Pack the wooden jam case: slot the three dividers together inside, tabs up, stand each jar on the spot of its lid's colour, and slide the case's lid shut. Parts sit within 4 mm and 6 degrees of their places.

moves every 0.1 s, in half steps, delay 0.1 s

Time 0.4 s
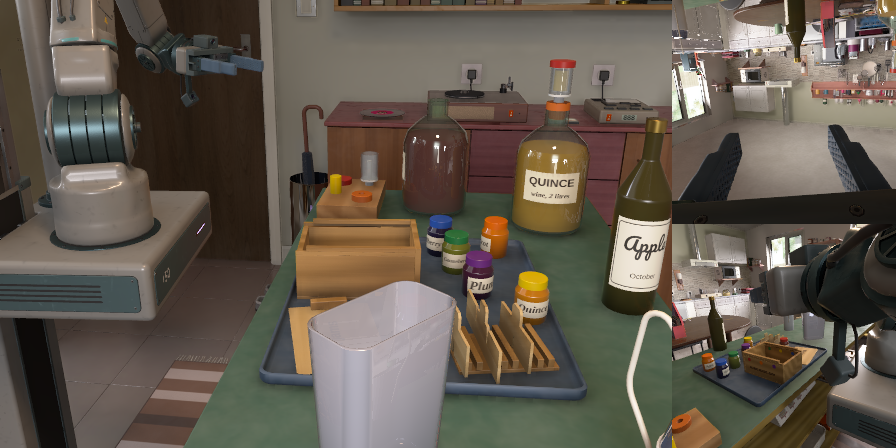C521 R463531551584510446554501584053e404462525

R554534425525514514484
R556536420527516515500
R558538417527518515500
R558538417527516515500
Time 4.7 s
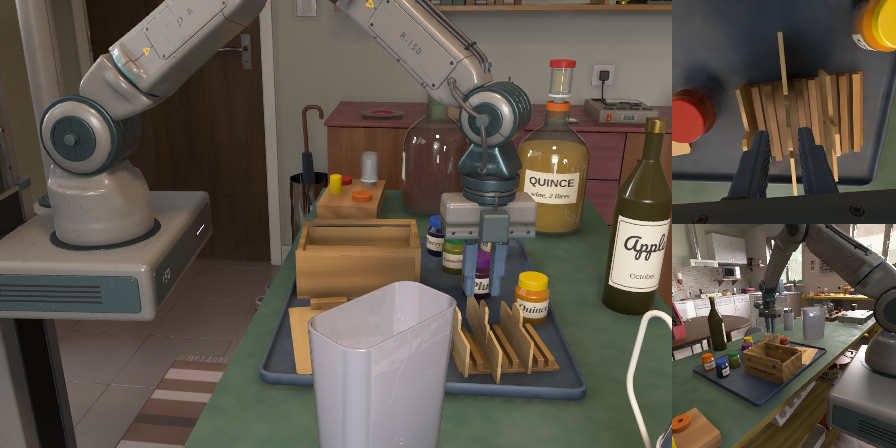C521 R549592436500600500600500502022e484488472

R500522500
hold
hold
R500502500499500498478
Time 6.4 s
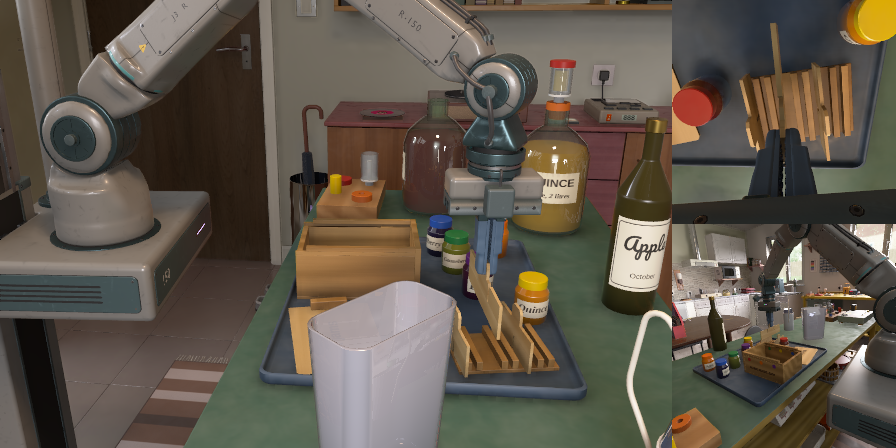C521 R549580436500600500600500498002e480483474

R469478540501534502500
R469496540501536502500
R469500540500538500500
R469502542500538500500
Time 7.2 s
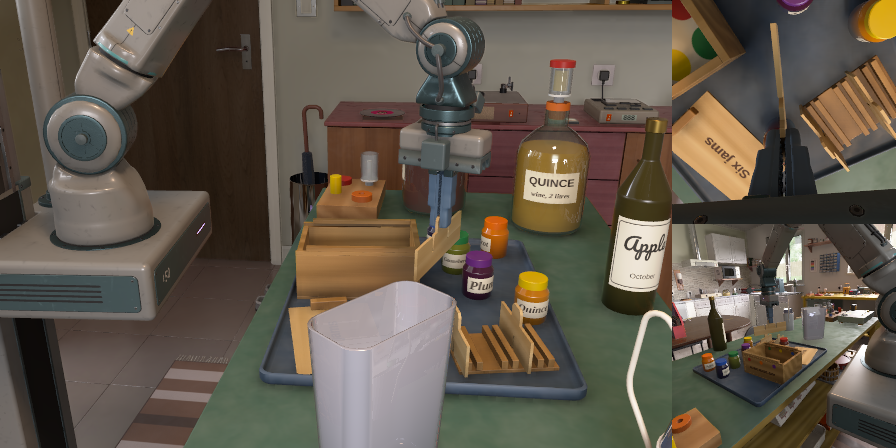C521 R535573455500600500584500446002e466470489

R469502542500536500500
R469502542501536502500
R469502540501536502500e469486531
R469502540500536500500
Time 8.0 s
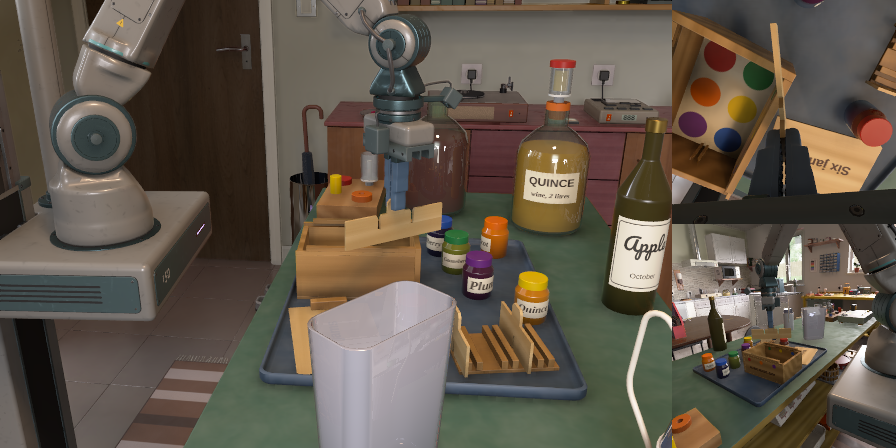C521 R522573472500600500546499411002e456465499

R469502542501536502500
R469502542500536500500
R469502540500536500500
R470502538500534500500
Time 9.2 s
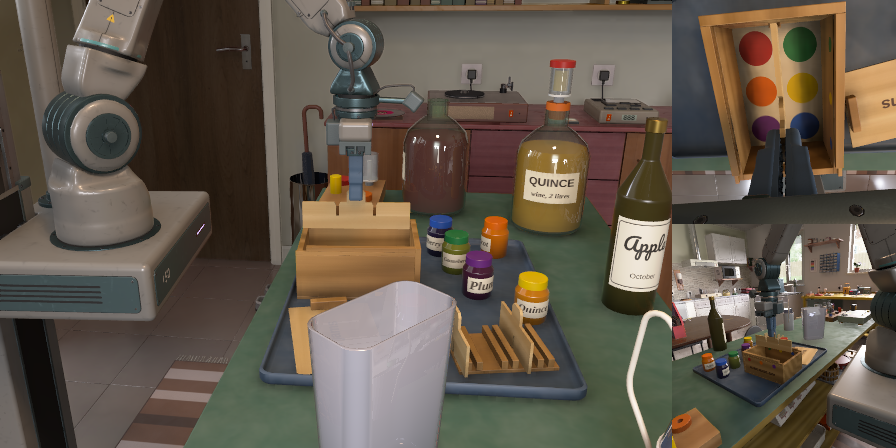C521 R510575489500600500495500400002e444461505

R504516505
R503518503
R502516499
R504514499
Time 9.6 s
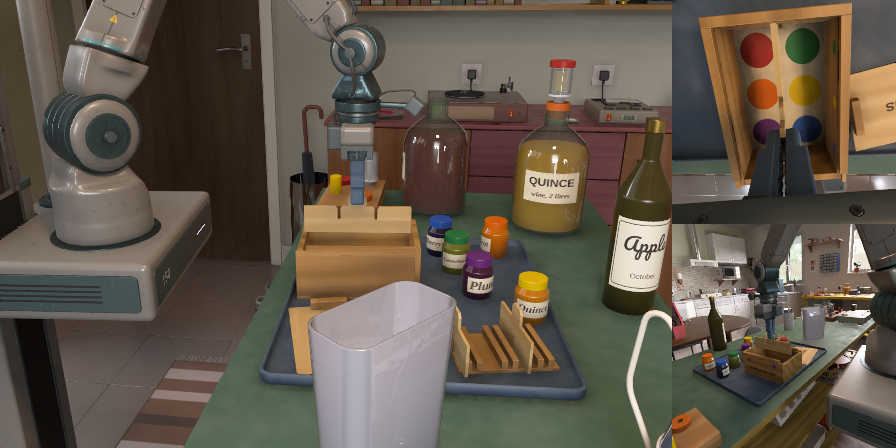C521 R510577490500600500495500400002e446462506

R506512500
R504514500
R502520499
R500526500
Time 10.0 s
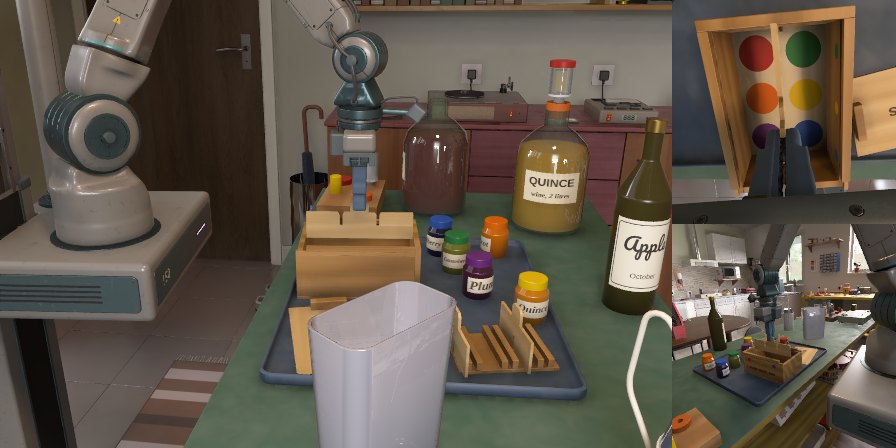C521 R511580490500600500495500400002e449463507

R499532498
R497532499
R497528499
R500524500e507506508
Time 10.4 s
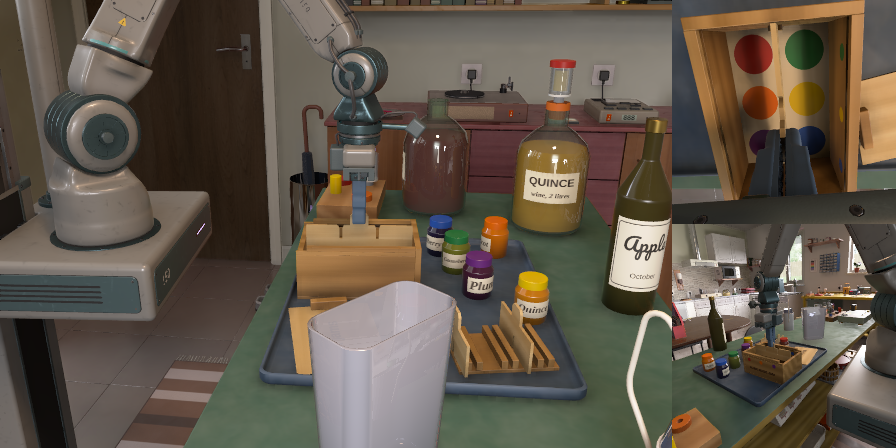C521 R511586490500600500495500400002e453465508

R500526500e510506509
R500534500e515508505
R500540500e519512503
R500536500e516510502
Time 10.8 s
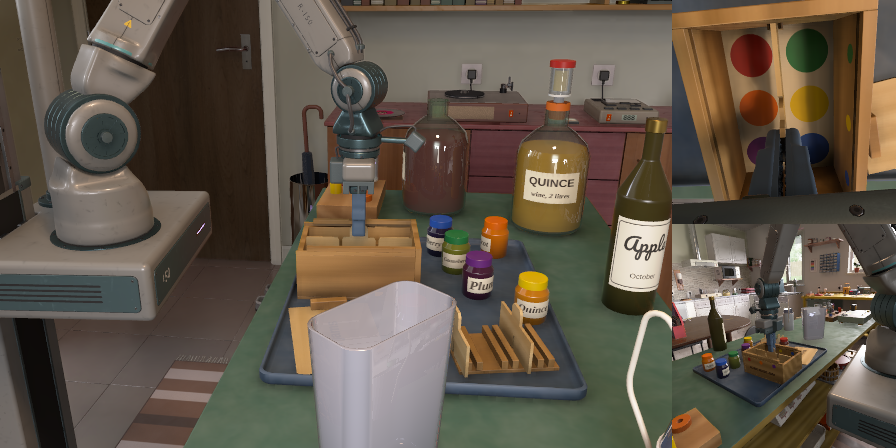C521 R511592490500600500495500400002e458469510

R499528498e512506502
R499522498
R500516500
R500510500
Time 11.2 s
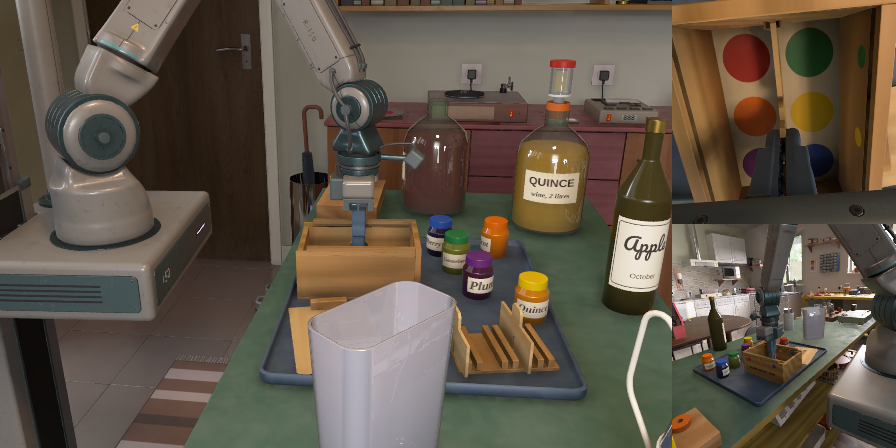C521 R511597490500600500495500400002e461471510

hold
hold
R500506500500500500510
hold
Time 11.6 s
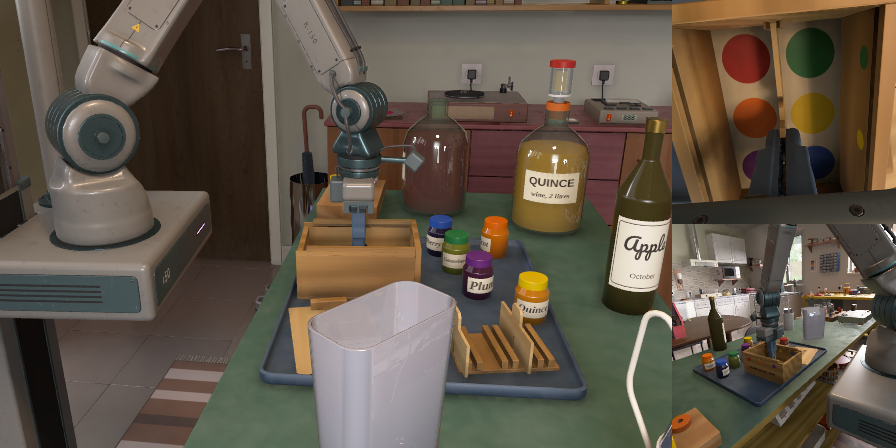C521 R511598490501600500495500400002e462471510

hold
hold
R500496500
R500486500
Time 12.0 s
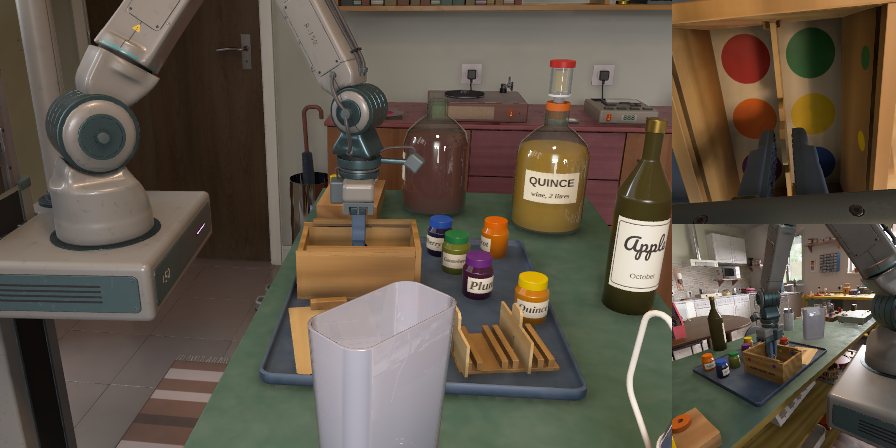C521 R511598490500600500495500400012e462471510

R502474499
R500466500
R500458500
R500452500
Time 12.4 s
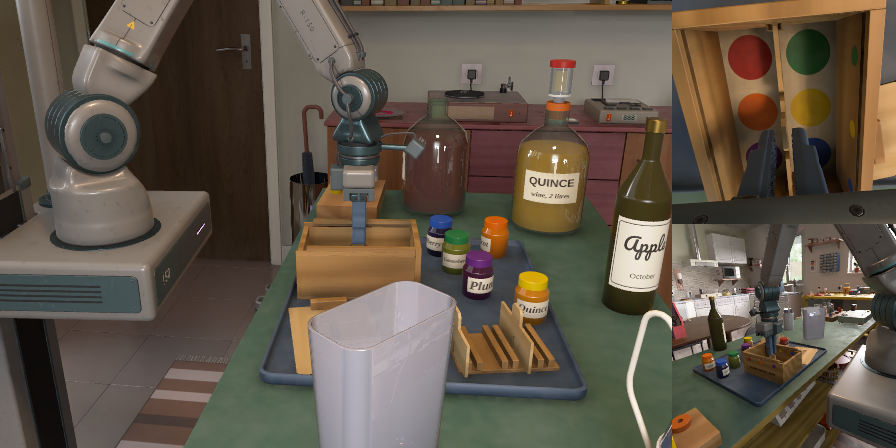C521 R511592490501600500495500400012e458469510

R506454493500504500510
R517462483500514500500
R528478467500524500500
R539494457500530500500
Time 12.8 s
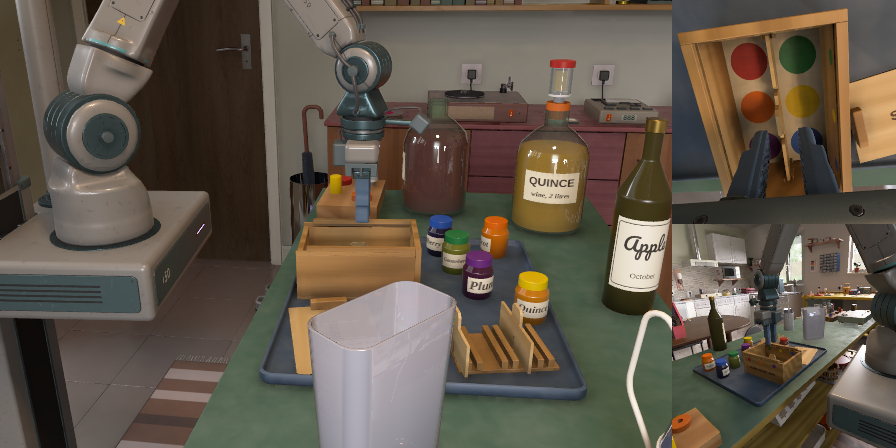C521 R513582487501600500488500401022e452465508

R543504451500534500500
R545506450500536500500
R542504449500538500500
R542504449500538500500e539526500
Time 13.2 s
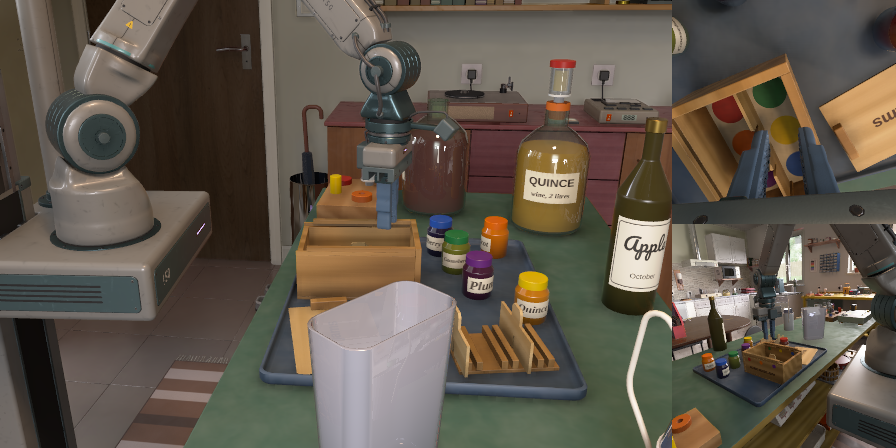C521 R522582477500600500463500407022e460469507

R543506451500536500500e540528499
R545506450500536500500e539528495
R544506448499536498500e539528491
R542504449499536498500e539530489
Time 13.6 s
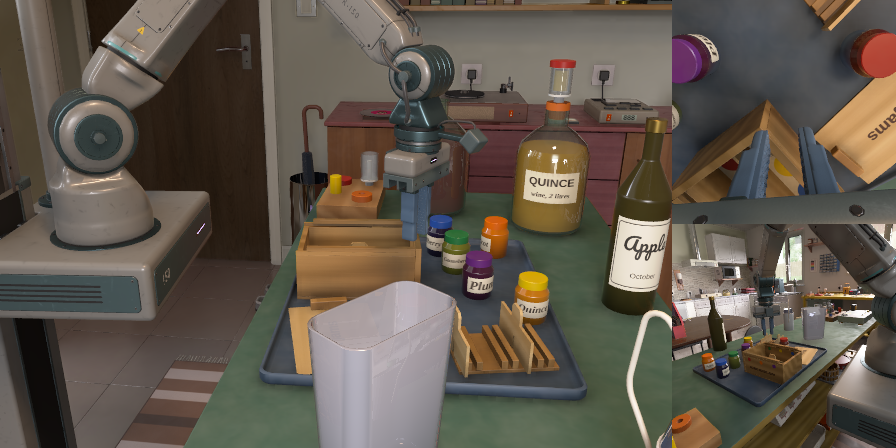C521 R532582466500600500439500421022e469476507

R543504451500536500500
R543506451500536500500
R544506448499536498500
R542504449499536498500
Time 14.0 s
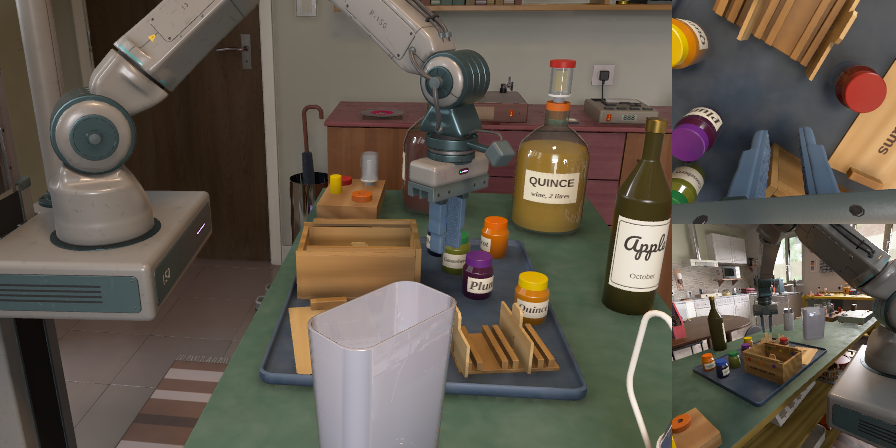C521 R541583455500600500420500440022e479483504

R542504449500536500500
R545504450500536500500
R545506450500536500500
R542506449499536498500
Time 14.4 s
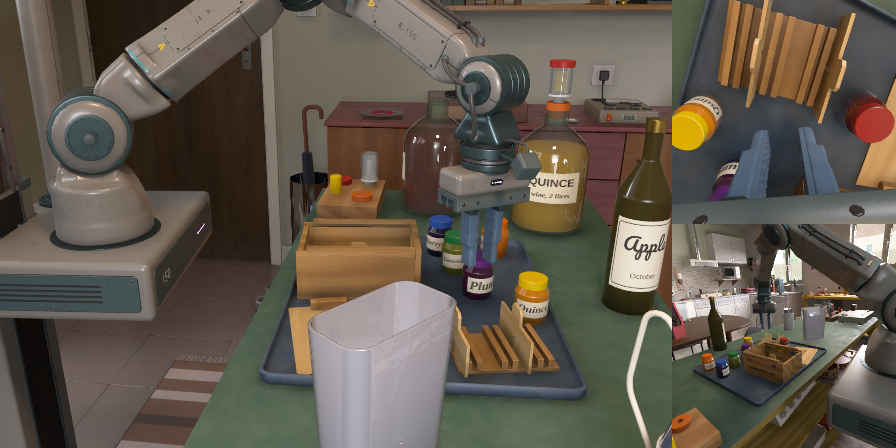C521 R551583443500600500406500467022e489494496

R541510452499536498500
R538520455502532499500
R528532467502524499500
R514538481499512498500
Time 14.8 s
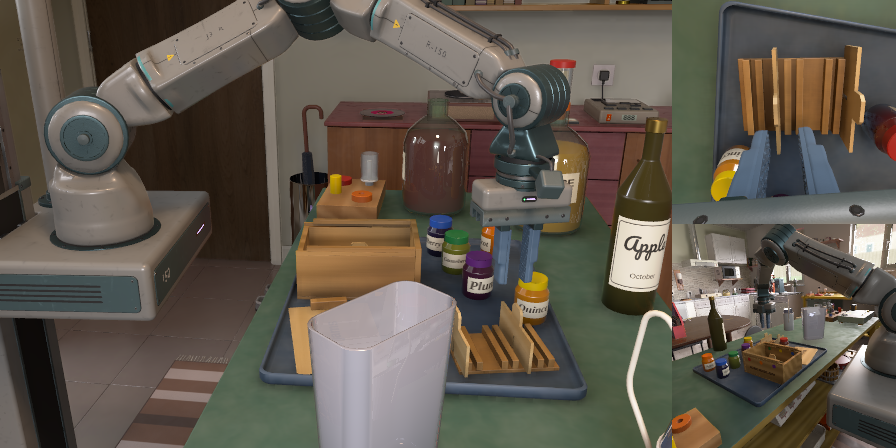C521 R558586434500600500401500488022e494502490

R505530496
hold
R500506500500500500500
hold
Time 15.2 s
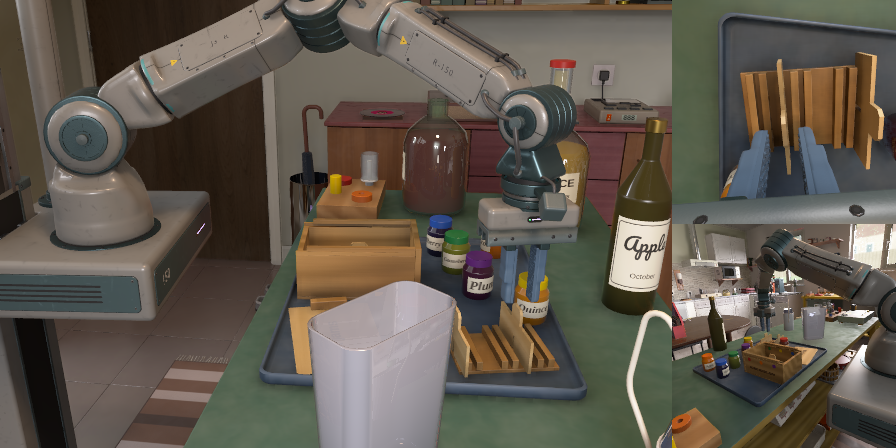C521 R560591433501600499400501491022e497506488

hold
R498512501e502504506
R499522503
R499528503
R500526500
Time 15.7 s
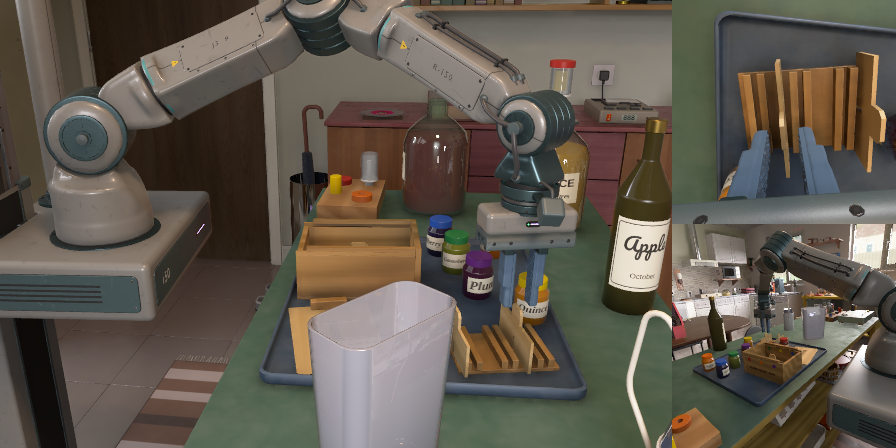C521 R560593433501600499400501492022e497507489

R499522498
R500518500
hold
hold
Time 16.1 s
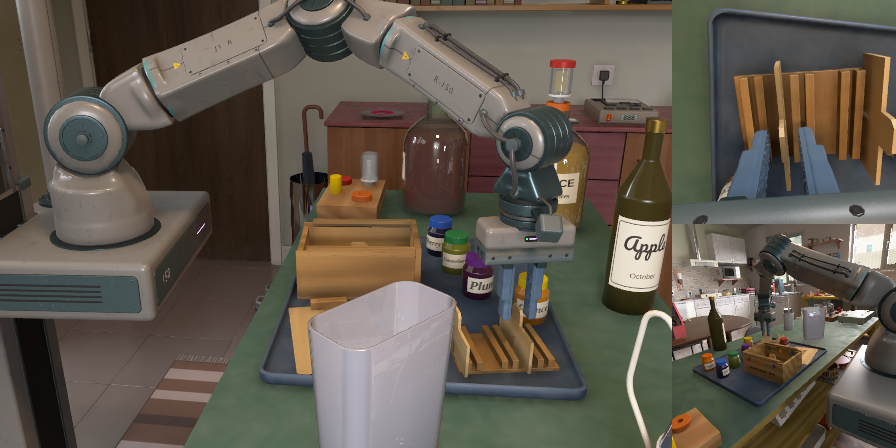C521 R560598433501600499400501492022e498509489

R500502500500500500478
R500502500
hold
hold
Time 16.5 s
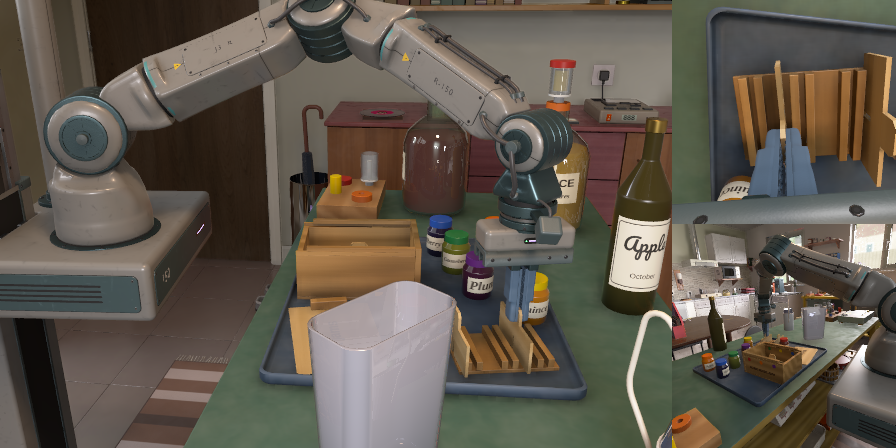C521 R560598433501600499400501492002e498510489

R500500500
R500492500
R500482500
R500470500
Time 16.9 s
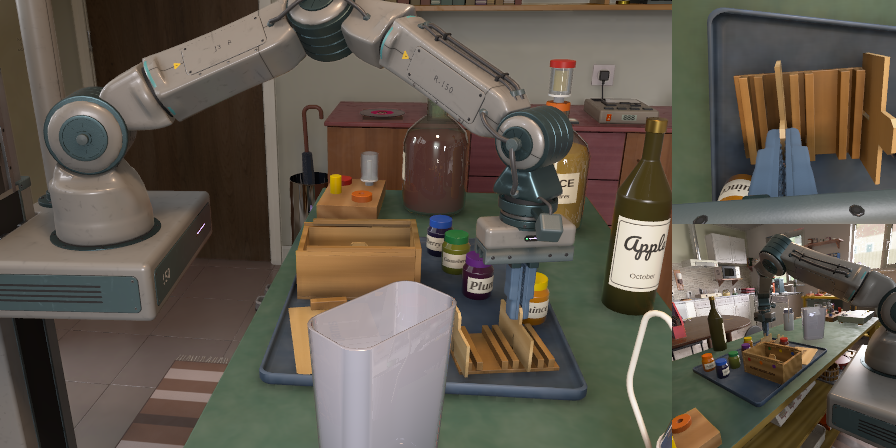C521 R560596433501600499400501492002e498509489

R500462500
R498448501
R494434507
R481424527500502500500e469450531
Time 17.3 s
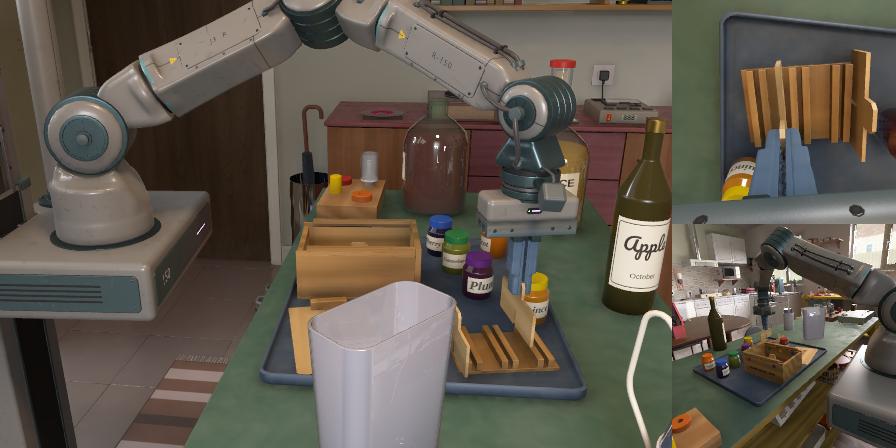C521 R559586433501600499400501492002e496505489

R465424548498504501500
R450444569496506501500
R438472583496506501500
R434492588498506501500
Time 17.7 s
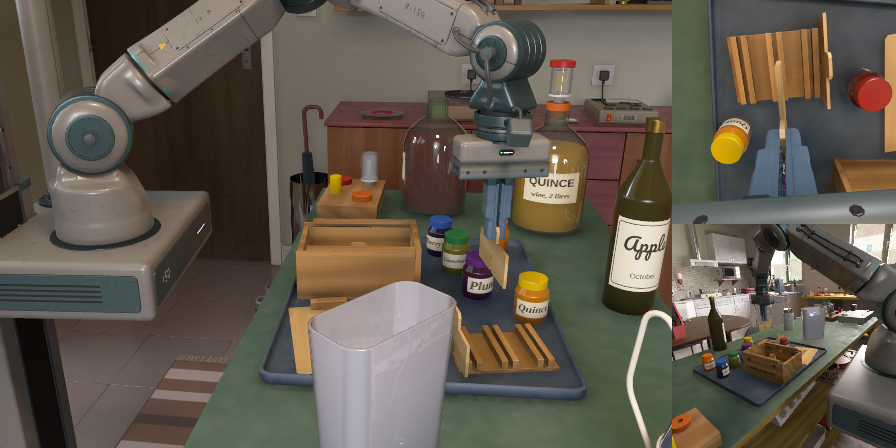C521 R551573445501600498400501495002e488493499

R432500589498506501500
R432502589496506501500e432460572
R433502591496506501500e428464569
R435502590498506501500e423466561
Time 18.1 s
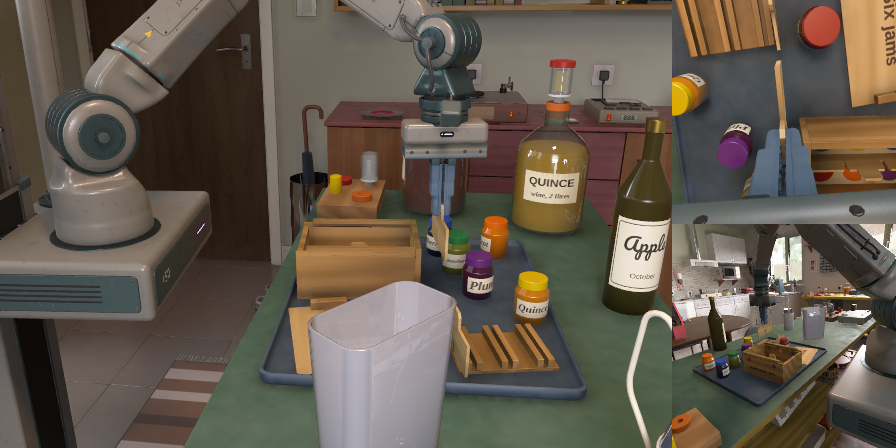C521 R536572464501600496400501499002e473482515

R434502588498506501500
R435502586498506501500
R441504579496504501500
R457512556498504501500
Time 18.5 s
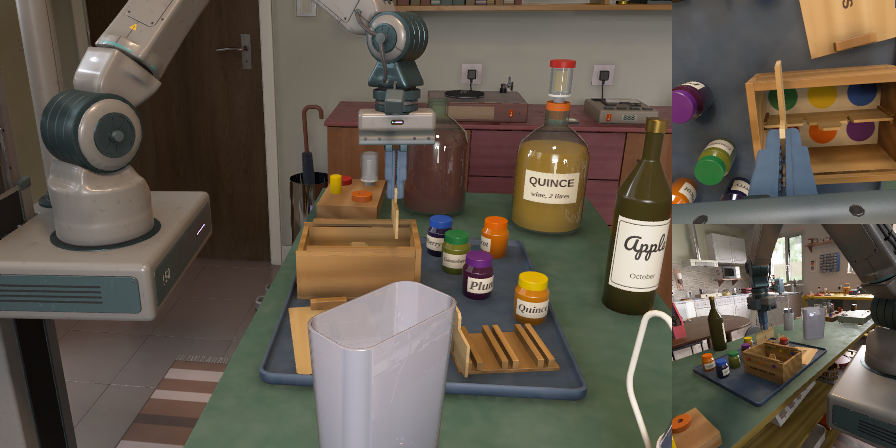C521 R522572483501600494400501504002e457476527

R476518531
R492516512
hold
hold
